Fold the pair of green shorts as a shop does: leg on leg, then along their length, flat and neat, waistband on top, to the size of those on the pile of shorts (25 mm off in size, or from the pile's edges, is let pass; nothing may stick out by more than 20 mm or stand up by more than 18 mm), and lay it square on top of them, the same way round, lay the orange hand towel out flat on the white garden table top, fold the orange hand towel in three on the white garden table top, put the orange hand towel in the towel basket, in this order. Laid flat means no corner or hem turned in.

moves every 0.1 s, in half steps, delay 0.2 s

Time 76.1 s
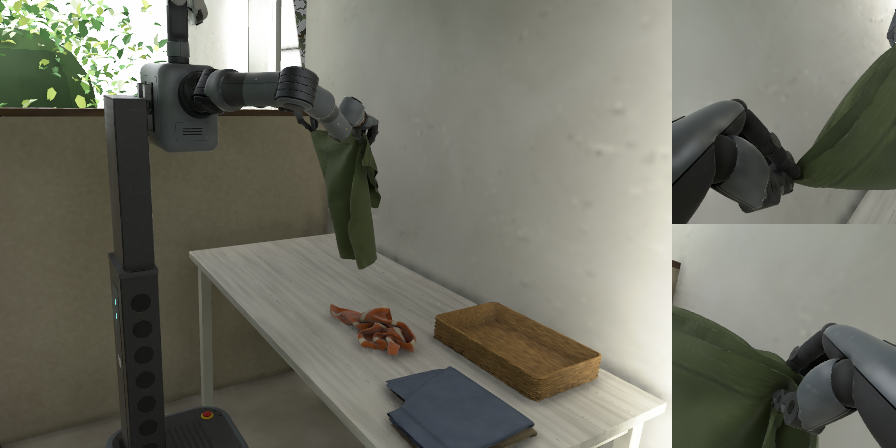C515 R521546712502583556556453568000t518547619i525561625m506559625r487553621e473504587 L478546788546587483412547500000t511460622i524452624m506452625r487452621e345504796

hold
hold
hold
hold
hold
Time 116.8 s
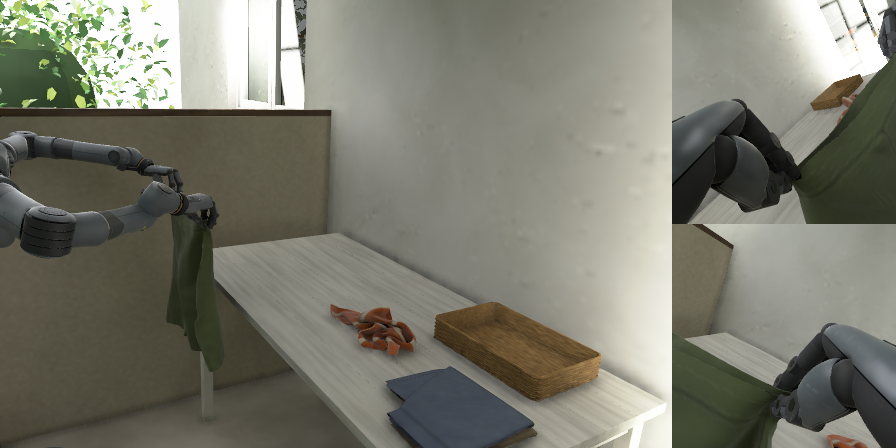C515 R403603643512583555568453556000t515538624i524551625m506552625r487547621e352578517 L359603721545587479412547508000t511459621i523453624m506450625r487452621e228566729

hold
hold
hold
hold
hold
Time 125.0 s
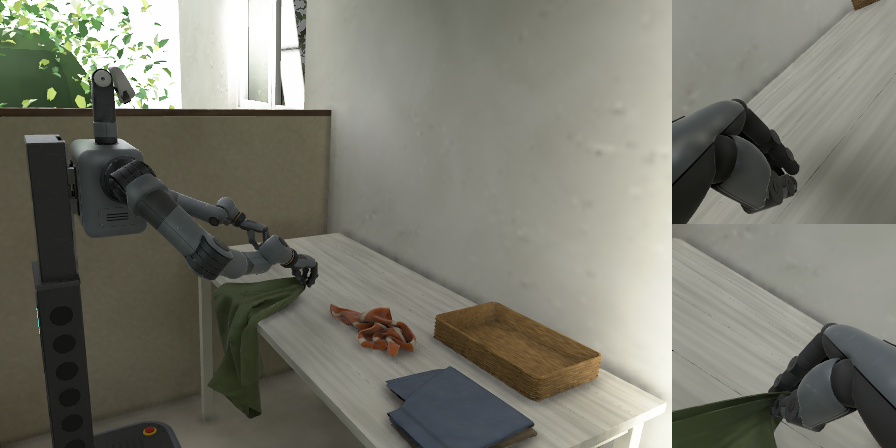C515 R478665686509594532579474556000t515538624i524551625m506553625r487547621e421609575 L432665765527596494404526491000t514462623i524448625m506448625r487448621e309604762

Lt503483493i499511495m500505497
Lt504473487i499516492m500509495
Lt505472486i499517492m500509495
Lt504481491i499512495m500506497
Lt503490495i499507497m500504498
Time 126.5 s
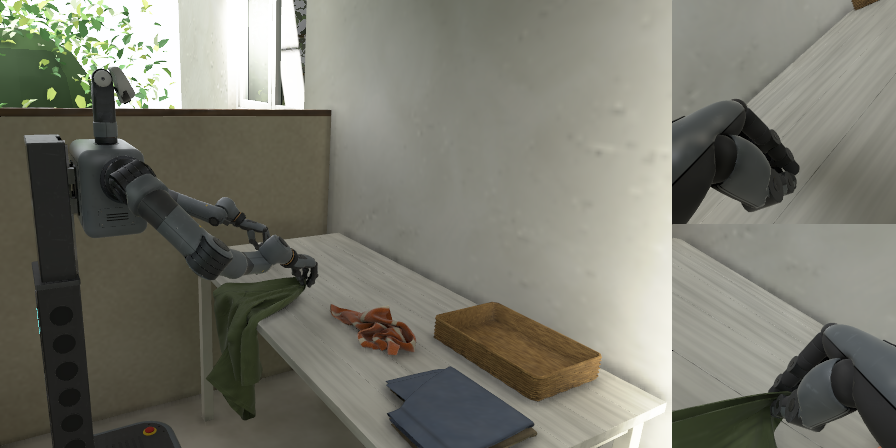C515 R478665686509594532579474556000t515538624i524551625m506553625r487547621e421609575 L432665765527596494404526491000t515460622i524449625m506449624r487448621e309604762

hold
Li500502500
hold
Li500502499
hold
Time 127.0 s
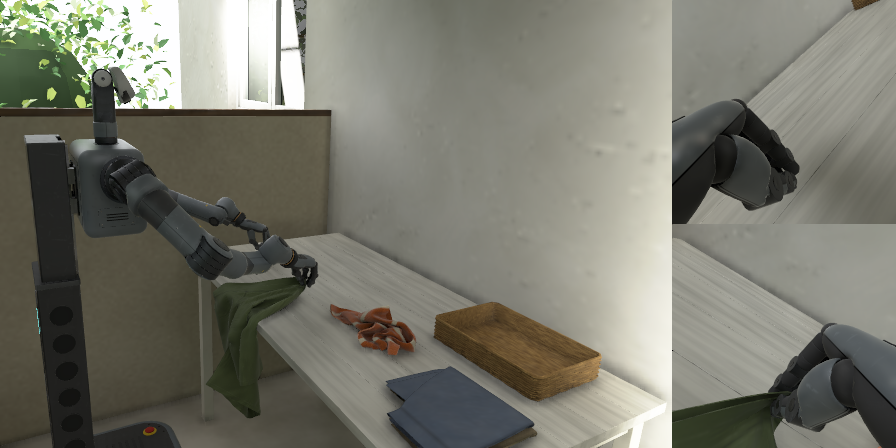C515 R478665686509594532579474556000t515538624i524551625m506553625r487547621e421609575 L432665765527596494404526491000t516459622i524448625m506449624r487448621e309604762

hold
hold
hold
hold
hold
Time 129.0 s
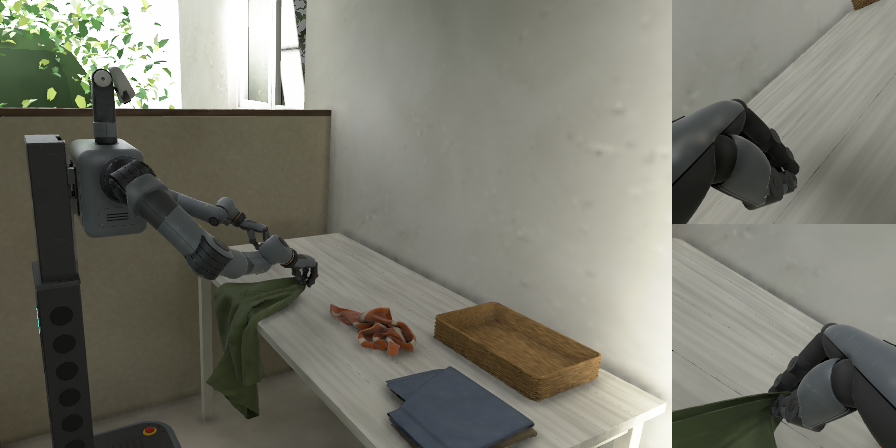C515 R478665686509594532579474556000t515538624i524551625m506553625r487547621e421609575 L432665765527596494404526491000t516459622i524449624m506449625r487448621e309604762

hold
hold
hold
hold
hold
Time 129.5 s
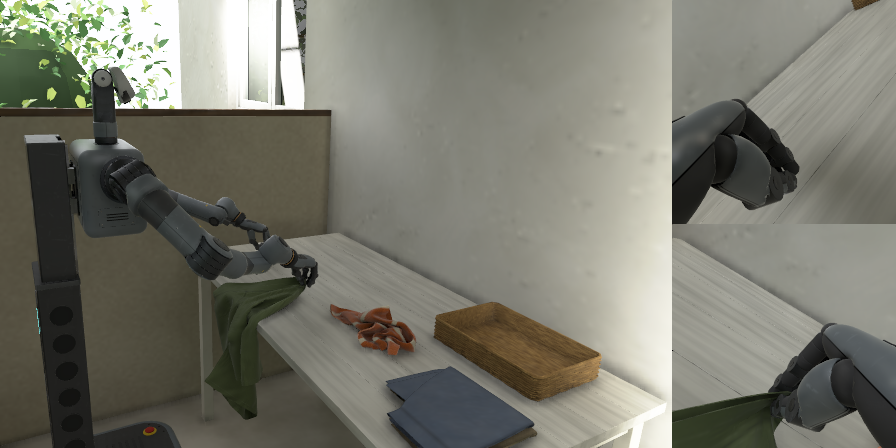C515 R478665686509594532579474556000t515538624i524551625m506553625r487547621e421609575 L432665765527596494404526491000t516459622i524449624m506449625r487448621e309604762

hold
hold
hold
hold
hold
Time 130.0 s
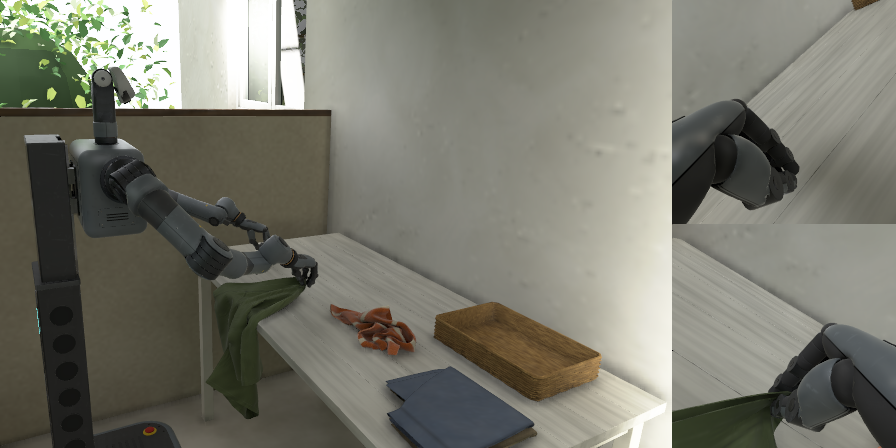C515 R478665686509594532579474556000t515538624i524551625m506553625r487547621e421609575 L432665765527596494404526491000t516459622i524449624m506449625r487448621e309604762

hold
hold
hold
hold
hold
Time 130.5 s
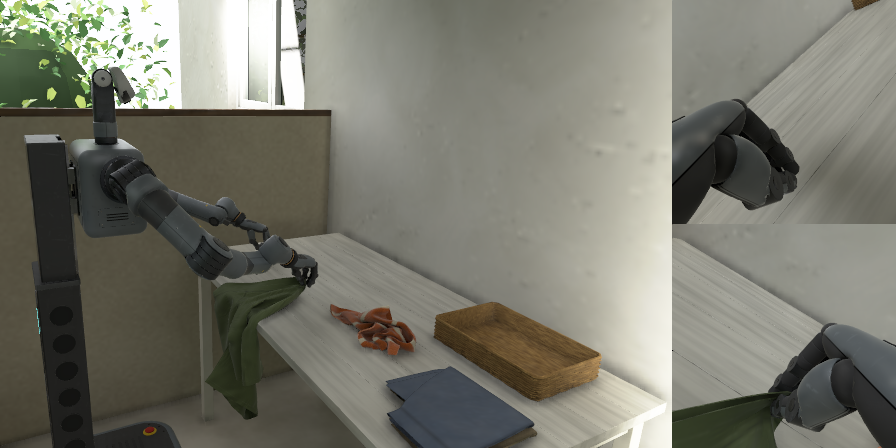C515 R478665686509594532579474556000t515538624i524551625m506553625r487547621e421609575 L432665765527596494404526491000t516459622i524449624m506449625r487448621e309604762

hold
R506502503 L493498493500498502500i500502500
R511504509 L489496485500496504500t500506501i501494501m500493501r499492501
R513504511 L484494481500496504500t500523502i502482502m500481502r498475502
R515504511 L484494481500496504500t500534501i503466501m500464500r497465500
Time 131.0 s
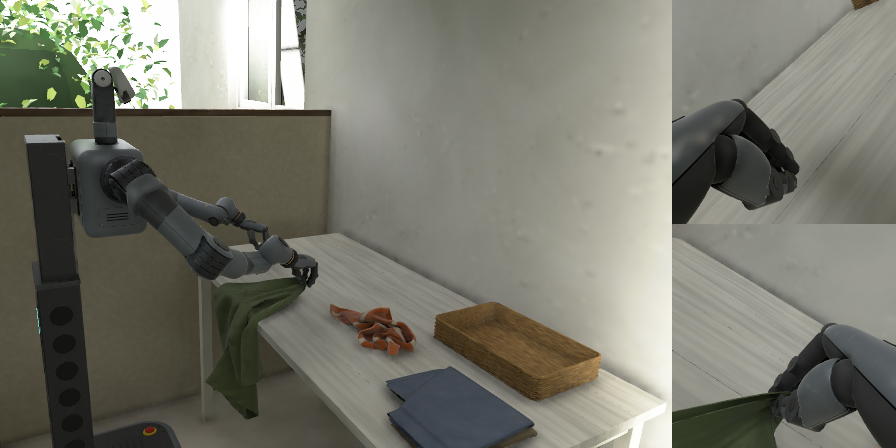C515 R478665687509594532579474556000t515538624i524551625m506553625r487547621e421609575 L432665764526596494404525491000t516459622i524448625m506449625r487448621e309604762

R517502512 L484494481500496504500t500531500i503473500
R517502512502500498500 L484494481501496506500t501519499i502478498
R517504512 L482494480501496506500i501490498m500492499r499493499
R519502512 L482494478501496506500
R519502514 L482492476501494506500
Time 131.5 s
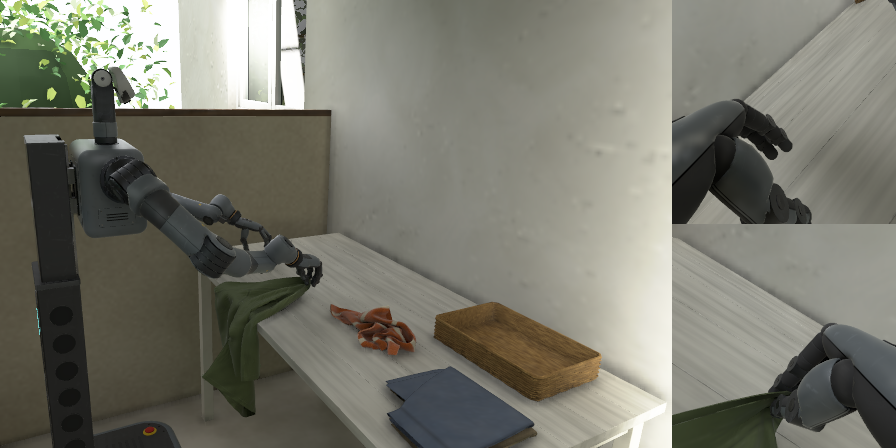C515 R482666690509594532578473556000t515538624i524551625m506553625r487547621e423610579 L427662759522597496403521487063t516494624i527416626m506414625r484413622e305605761

R519504514502502498500 L482492476501494506500
R519504514 L482492476501496506500
R519504514 L480492476501496506500
R521504514 L480492476501494506500
R521502514 L480492476501494506500
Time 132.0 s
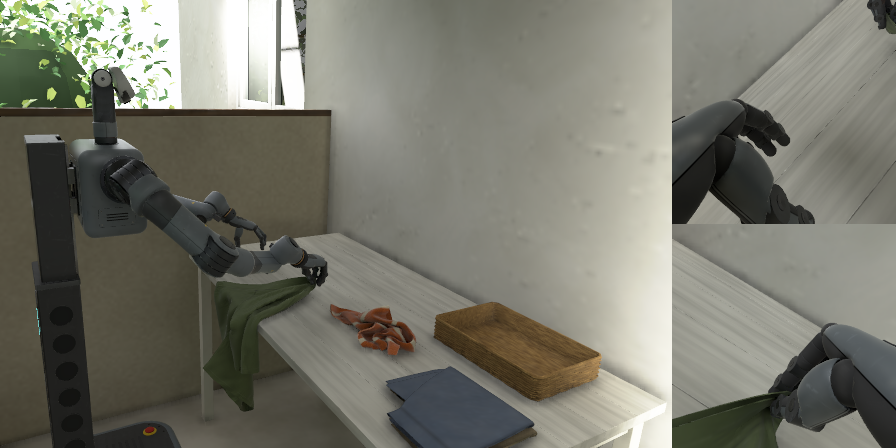C515 R487666693510594533579472555000t515538624i524551625m506553625r487547621e424611584 L421660752517598497403516482070t517497623i527410625m506410625r484410621e301606760

R520502516502500498500 L480492476501494506500
R522504516 L480492476501494506500
R521506514 L480492476501496506500
R519504514 L480494476501496506500
R519502514 L482494476499494506500
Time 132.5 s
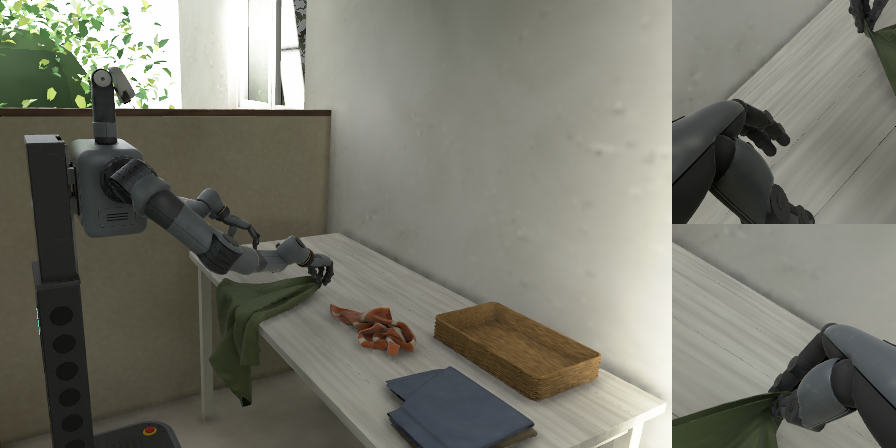C515 R492667697511594533578471555000t515538624i524551625m506553625r487547621e425611590 L416657746512599499404511476070t517497623i527410625m506410625r484410621e298607759

R519504514500500498500 L482492476501494506500
R519504514 L482492478501496506500
R517504514502502498500 L482494478501496506500
R517504514 L482494478501494506500
R517504512 L482492478501496506500
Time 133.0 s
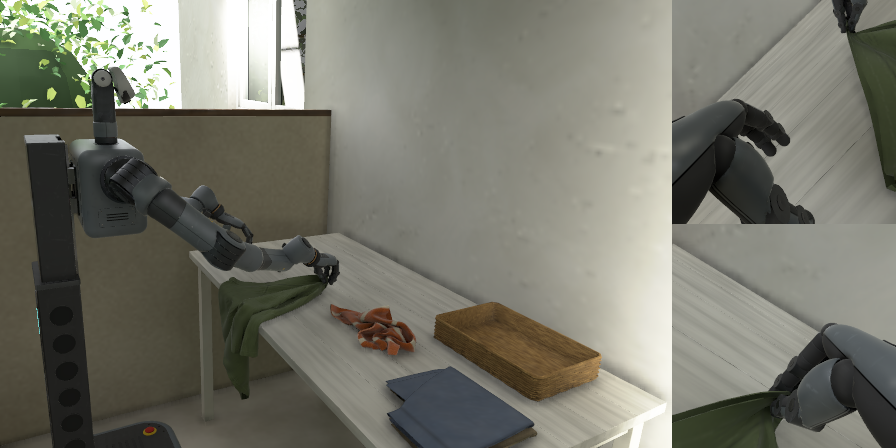C515 R497668701511594533578471555000t515538624i524551625m506553625r487547621e427610597 L410654739507600499404507472070t517497623i527410625m506410625r484410621e296607759

R515504513 L484492479501496506500
R515504511 L484494483501496506500e502496504
R515502511502500498500 L486496483500496504500
R513504509 L486496483500496504500
R509502505
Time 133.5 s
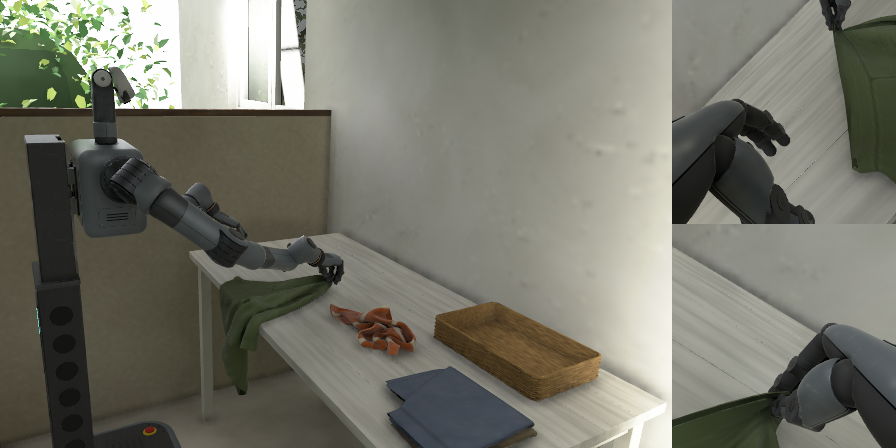C515 R501668705512593534578470554000t515538624i524551625m506553625r487547621e427610602 L405652733502600500405502467070t517497623i527410625m506410625r484410621e296607758

hold
L500502500
hold
hold
hold
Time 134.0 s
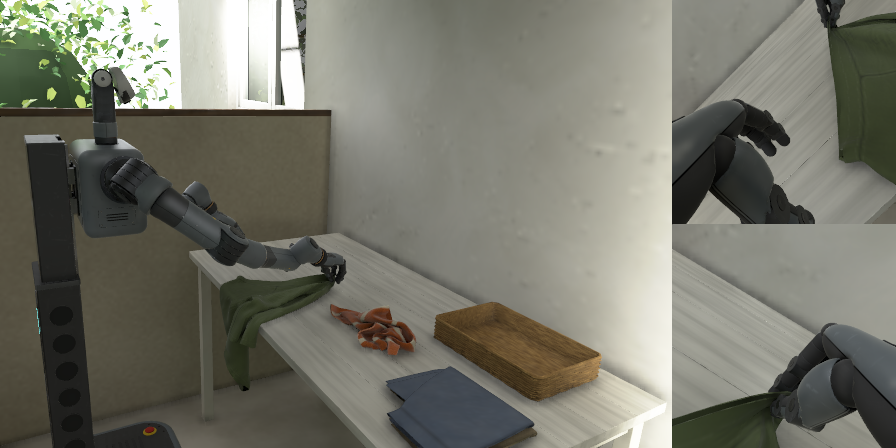C515 R503668706513593534578469554000t515538624i524551625m506553625r487547621e427610605 L403651731500600500406500466070t517497623i527410625m506410625r484410621e296608758

hold
hold
hold
hold
hold
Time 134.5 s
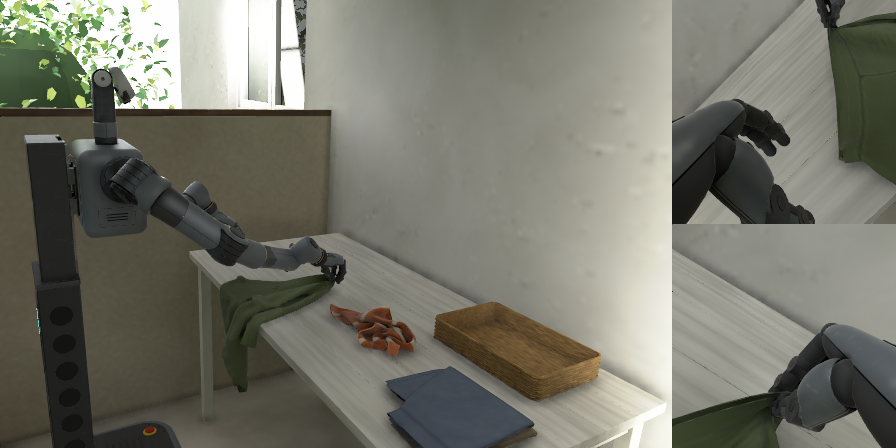C515 R503668706513593534578469554000t515538624i524551625m506553625r487547621e427610605 L403651731500600500406500466070t517497623i527410625m506410625r484410621e296608758

hold
hold
hold
hold
hold
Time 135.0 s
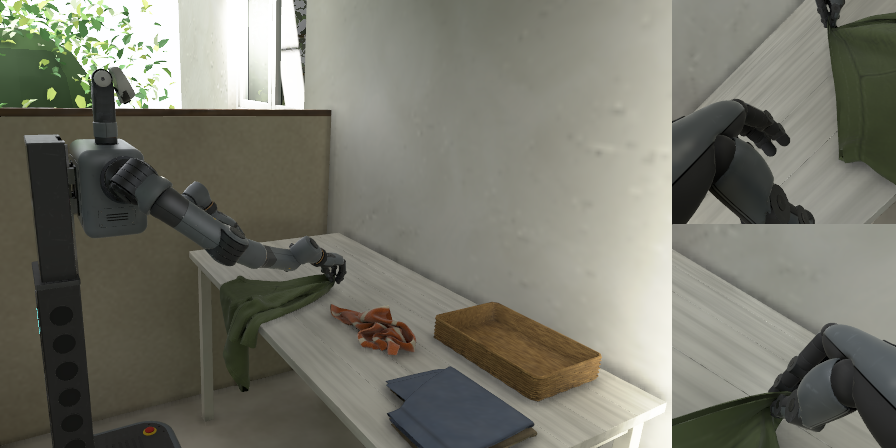C515 R503668706513593534578469554000t515538624i524551625m506553625r487547621e427610605 L403651731500600500406500466070t517497623i527410625m506410625r484410621e296608758

hold
hold
hold
hold
hold
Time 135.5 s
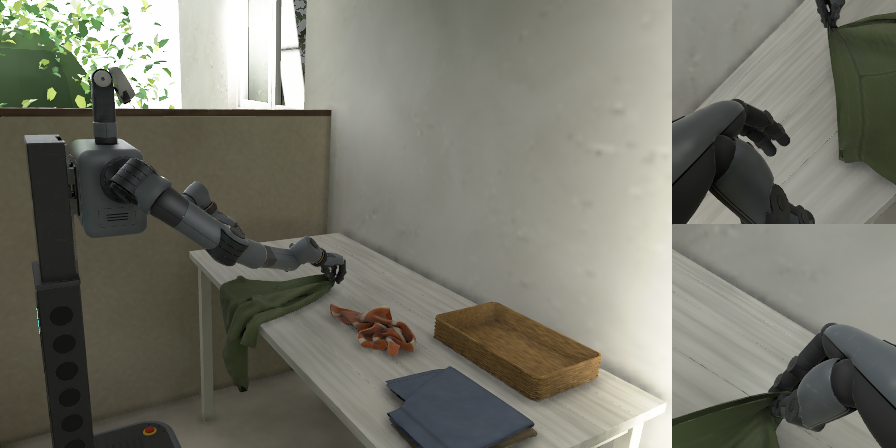C515 R503668706513593534578469554000t515538624i524551625m506553625r487547621e427610605 L403651731500600500406500466070t517497623i527410625m506410625r484410621e296608758

hold
hold
hold
hold
hold
hold
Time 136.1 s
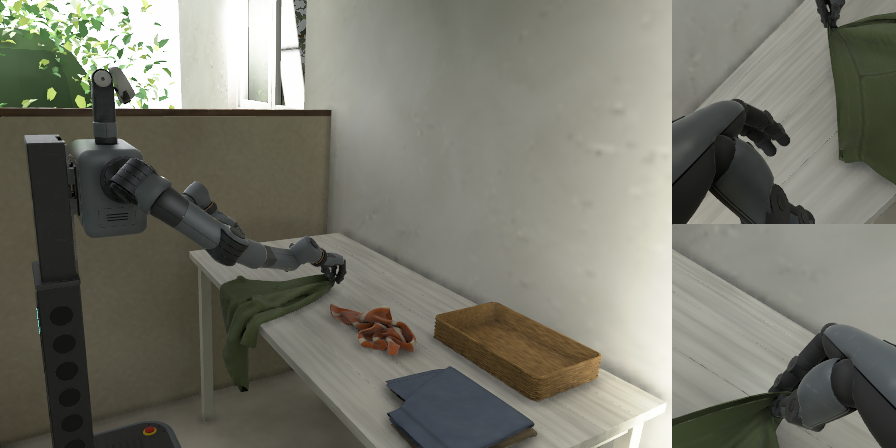C515 R503668706513593534578469554000t515538624i524551625m506553625r487547621e427610605 L403651731500600500406500466070t517497623i527410625m506410625r484410621e296608758

hold
L509502493500492500500t500495500i500505500m500505500r500504500
L517502488500484500500t501489500i500506500m500503500r500505500
L521504486500480500500t500498500i500502500m500502500r500501500
L521506486500478500500t500493500i500504500m500502500r500502500
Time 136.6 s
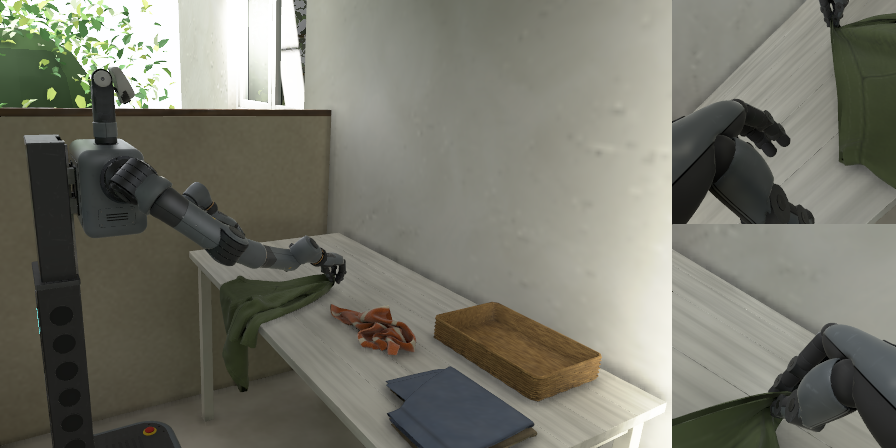C515 R502668706513593534578469554000t515538624i524551625m506553625r487547621e427610605 L404651730500600500408500462065t517495624i527413625m506413625r484412621e298609758

L521506486500476500500t500502500i500501500
L519508488500474502500t500501500i500501500
L521510488500474500500i500499500
L521512486500474500500
L519514486500474500500
